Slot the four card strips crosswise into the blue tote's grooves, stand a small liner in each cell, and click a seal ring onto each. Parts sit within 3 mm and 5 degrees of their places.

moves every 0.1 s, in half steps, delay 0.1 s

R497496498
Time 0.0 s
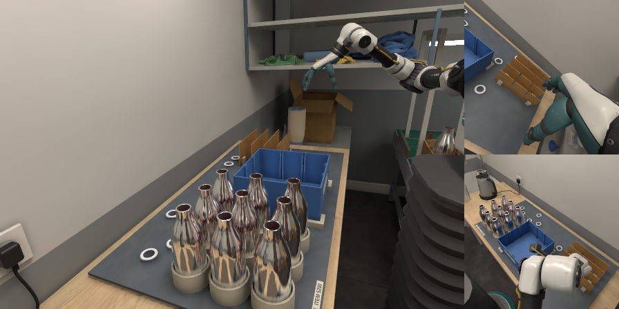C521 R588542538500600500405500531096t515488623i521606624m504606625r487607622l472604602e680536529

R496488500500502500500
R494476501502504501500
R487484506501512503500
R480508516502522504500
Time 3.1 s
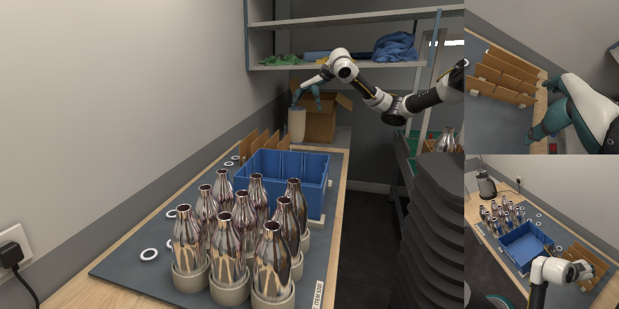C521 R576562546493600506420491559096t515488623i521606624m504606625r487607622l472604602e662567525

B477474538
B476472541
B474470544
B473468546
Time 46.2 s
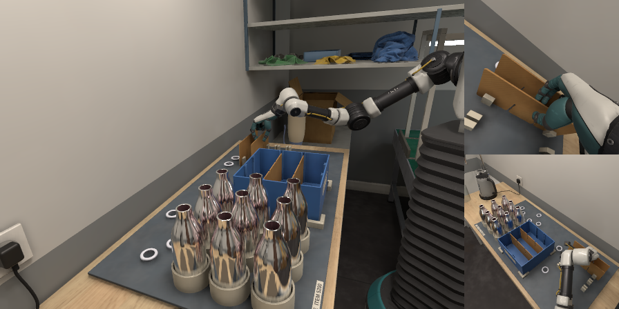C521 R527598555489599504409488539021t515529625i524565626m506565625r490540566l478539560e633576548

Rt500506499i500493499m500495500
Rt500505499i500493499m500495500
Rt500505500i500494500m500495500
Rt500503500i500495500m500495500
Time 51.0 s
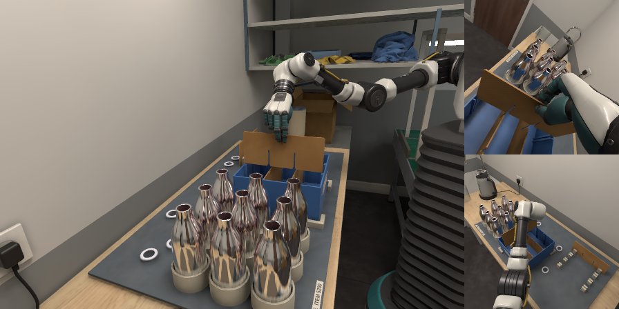C521 R535565451496599485460485409000t515541623i524552626m506552624r490543556l478542550e618545497

R504500500498500499500
hold
hold
Rt509549462i490469480m497475482
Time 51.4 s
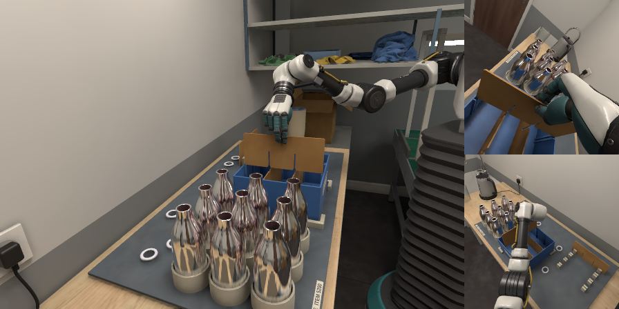C521 R535566452497599484460484410000t515541623i524552626m506552624r490543556l478542550e618546497

R504500500
R506508499
R506520499
R506530499
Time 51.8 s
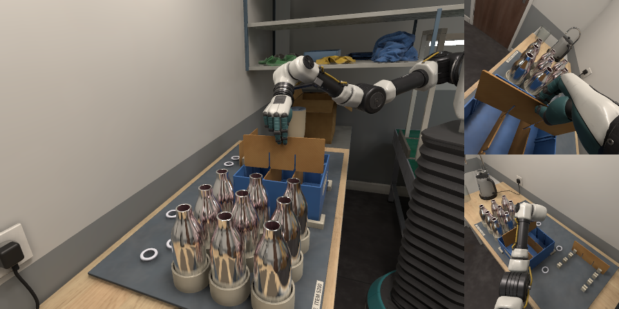C521 R535568452497599484460484410000t515541623i524551625m506552624r490543556l478542550e618547498

R506542499
R504558500
R503570499
R506580499
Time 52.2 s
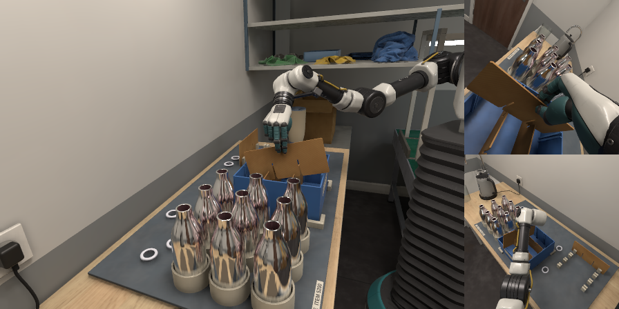C521 R535576452497599484460484410000t513542623i524551625m507553625r490543556l478542550e619551498

R507576497t512549463i490469480m497473481
R510598499t513550461i491471482
R497502498500500500500
hold
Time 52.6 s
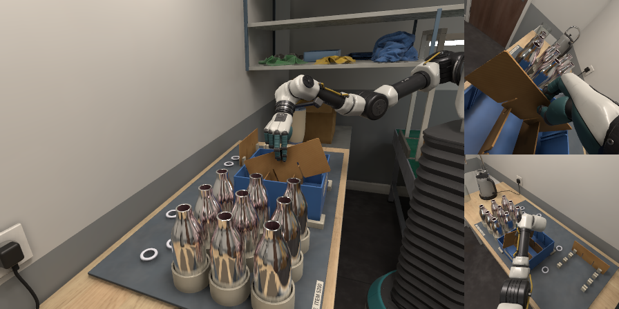C521 R535582452493598482460481410000t510543622i524552626m506554625r490543556l478542550e620554499

hold
hold
hold
hold
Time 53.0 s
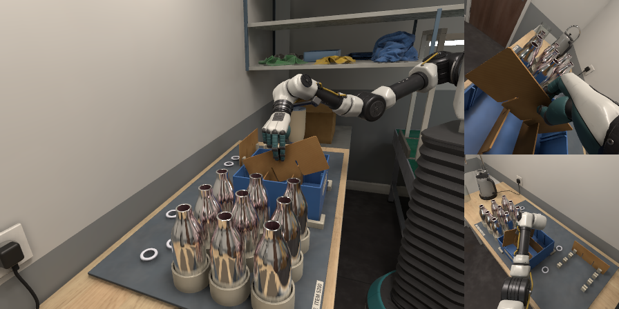C521 R534580451494598482459481411000t511543622i524552626m506554625r490543556l478542550e620554499

hold
R506478499502498501500
R508462498502498504500
R513452499504500509500
